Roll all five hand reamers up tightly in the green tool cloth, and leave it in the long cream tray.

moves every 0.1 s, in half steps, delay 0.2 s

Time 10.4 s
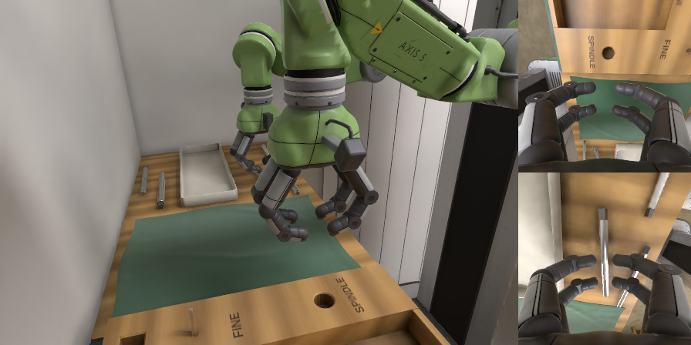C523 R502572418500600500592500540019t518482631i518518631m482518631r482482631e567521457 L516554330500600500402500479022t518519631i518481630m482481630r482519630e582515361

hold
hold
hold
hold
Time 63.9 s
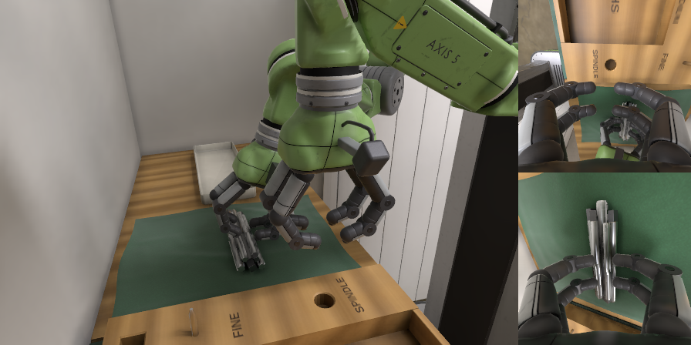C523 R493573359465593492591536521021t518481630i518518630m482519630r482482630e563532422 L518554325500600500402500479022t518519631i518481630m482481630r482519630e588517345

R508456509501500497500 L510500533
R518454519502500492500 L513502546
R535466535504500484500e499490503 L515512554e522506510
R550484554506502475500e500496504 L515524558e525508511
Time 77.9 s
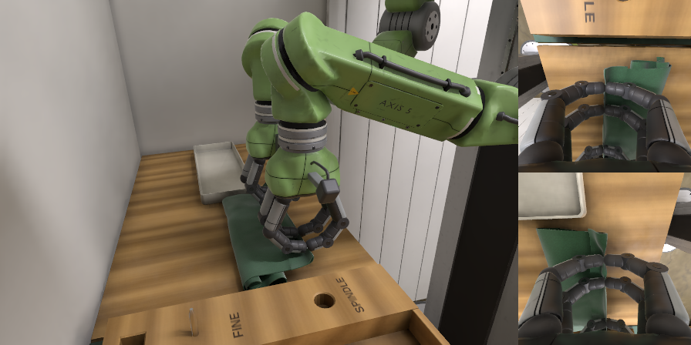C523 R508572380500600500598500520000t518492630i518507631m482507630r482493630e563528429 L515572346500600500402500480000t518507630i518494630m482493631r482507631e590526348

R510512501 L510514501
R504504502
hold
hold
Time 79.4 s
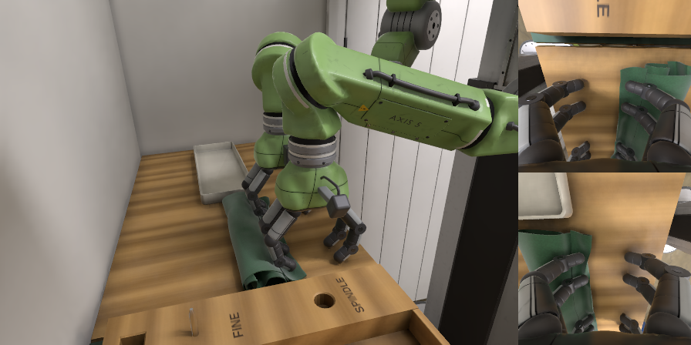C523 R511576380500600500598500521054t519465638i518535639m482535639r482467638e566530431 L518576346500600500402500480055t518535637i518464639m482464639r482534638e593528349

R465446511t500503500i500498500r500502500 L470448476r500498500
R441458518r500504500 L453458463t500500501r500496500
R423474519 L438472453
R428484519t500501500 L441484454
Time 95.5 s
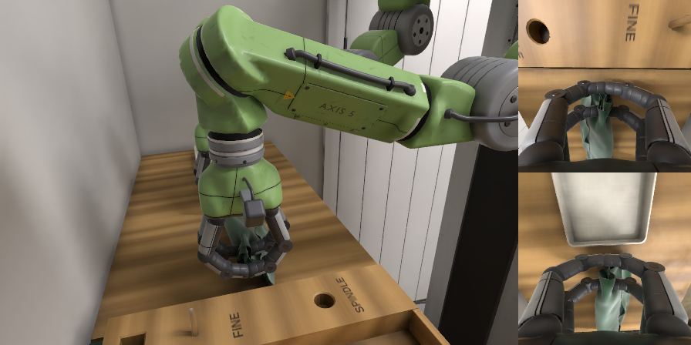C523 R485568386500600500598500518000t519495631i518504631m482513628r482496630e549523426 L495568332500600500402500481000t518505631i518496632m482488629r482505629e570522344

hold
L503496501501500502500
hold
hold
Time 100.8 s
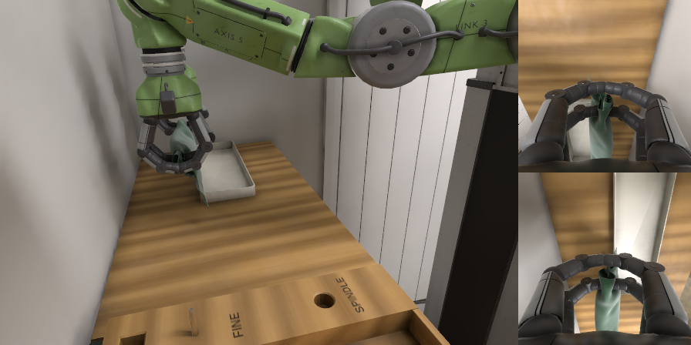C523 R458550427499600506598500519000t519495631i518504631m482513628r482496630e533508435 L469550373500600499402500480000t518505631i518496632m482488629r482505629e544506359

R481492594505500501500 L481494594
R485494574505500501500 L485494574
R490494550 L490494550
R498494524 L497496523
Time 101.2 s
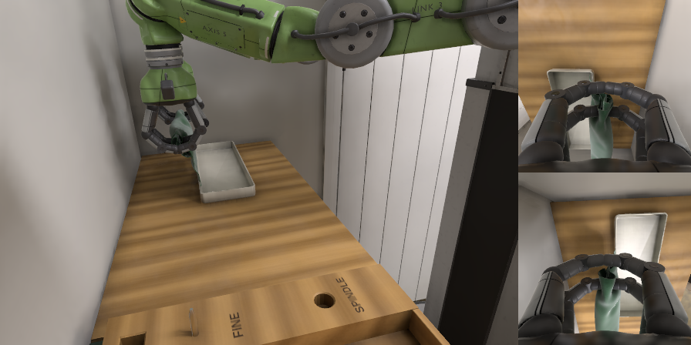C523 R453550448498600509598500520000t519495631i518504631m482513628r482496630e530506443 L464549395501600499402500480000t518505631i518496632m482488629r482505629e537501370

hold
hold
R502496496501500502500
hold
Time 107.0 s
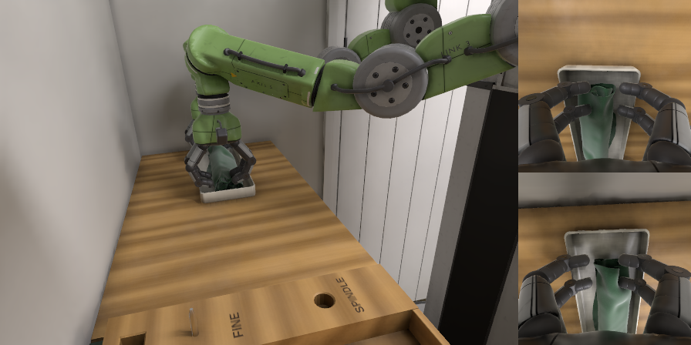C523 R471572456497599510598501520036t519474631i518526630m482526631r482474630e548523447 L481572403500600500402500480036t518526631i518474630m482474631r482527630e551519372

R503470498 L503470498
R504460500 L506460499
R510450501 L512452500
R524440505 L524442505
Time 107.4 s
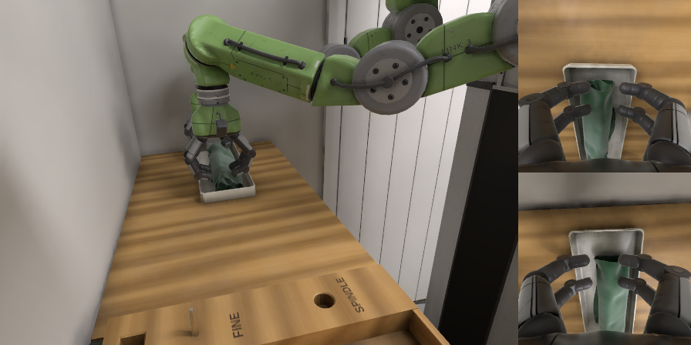C523 R471567456497599511598501520036t519474631i518526630m482526631r482474630e548521447 L481567403499600500402499480036t518526631i518474630m482474631r482527630e551517372

R536436507 L536436507
R543432507 L543432507
R545434506 L544434509
R537448504 L536448507
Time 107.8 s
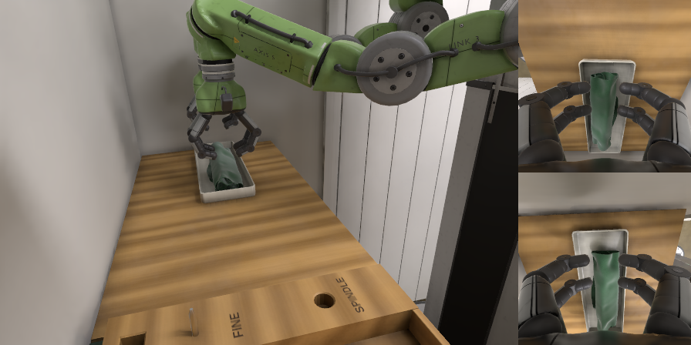C523 R475555457497599510598501520036t519474631i518526630m482526631r482474630e551516447 L485555404499600500402499480036t518526631i518474630m482474631r482527630e553514372

R525464504501500497500 L525464504
R513482502 L514482501
R504494500
hold
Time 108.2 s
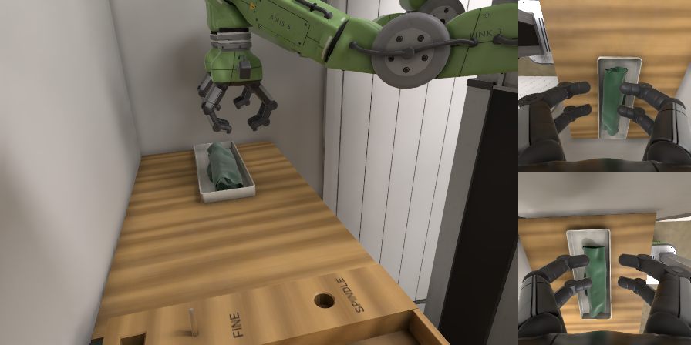C523 R482544459497599511598501520036t519474631i518526630m482526631r482474630e556509447 L493544406499600500402499480036t518526631i518474630m482474631r482527630e557508372

hold
hold
hold
R506498499 L502498496
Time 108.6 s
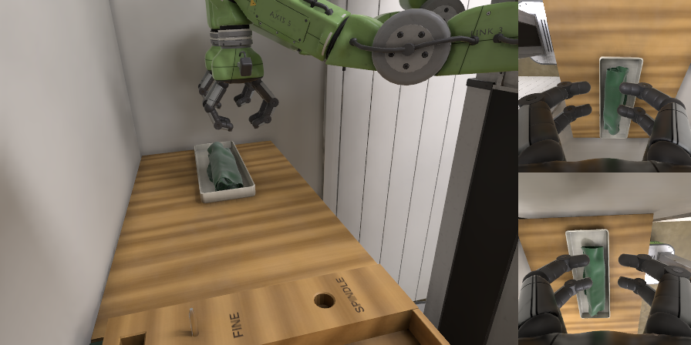C523 R482544459498599511598500520036t519474631i518526630m482526631r482474630e556508447 L493544406500600500402500480036t518526631i518474630m482474631r482527630e558508372

L502498496
hold
L503498498
hold
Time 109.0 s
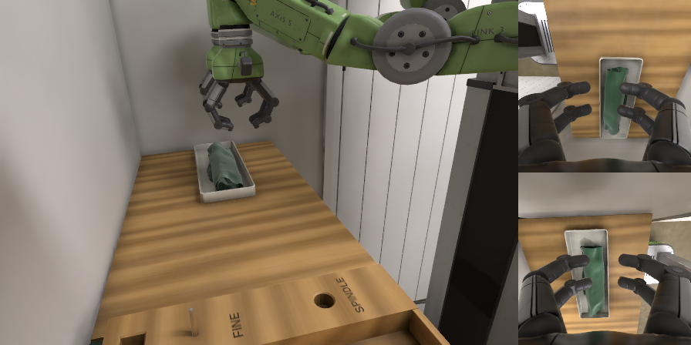C523 R483544459498599511598500520036t519474631i518526630m482526631r482474630e557508447 L493544405500600500402500480036t518526631i518474630m482474631r482527630e558508372

hold
hold
hold
hold
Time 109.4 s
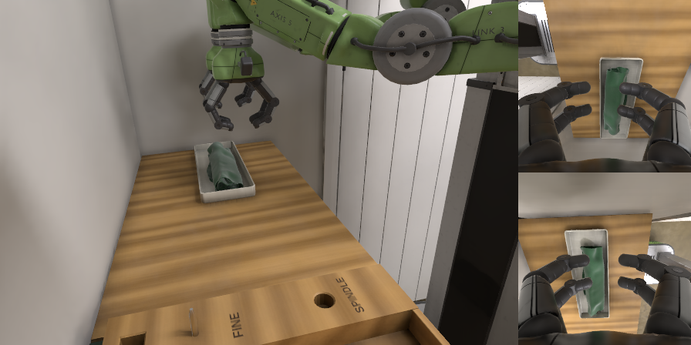C523 R483544459498599511598500520036t519474631i518526630m482526631r482474630e557508447 L493544405500600500402500480036t518526631i518474630m482474631r482527630e558508372

hold
hold
hold
hold
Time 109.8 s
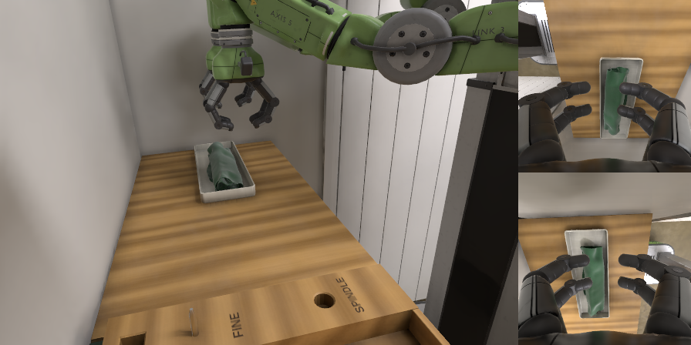C523 R483544459498599511598500520036t519474631i518526630m482526631r482474630e557508447 L493544405500600500402500480036t518526631i518474630m482474631r482527630e558508372

done
